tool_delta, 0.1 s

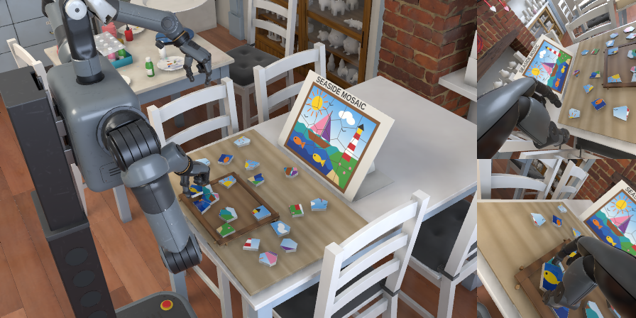R -202 1111 1356, -3 100 -2, 61 3 79, 31, tips 16 13 123, 26 77 125, 6 44 66, -13 41 59. L -184 885 1684, 0 100 0, -96 0 29, 26, tips 17 -17 124, 26 -75 125, 6 -43 75, -13 -40 66. Base. Camera 1903, -3 59 80, 100 6 0

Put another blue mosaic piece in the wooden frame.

R443481502502499522485t501505499i499494499m500500500r500500500 L500500500500500500501t500500500i500501500m500500500r500500500 B500500500
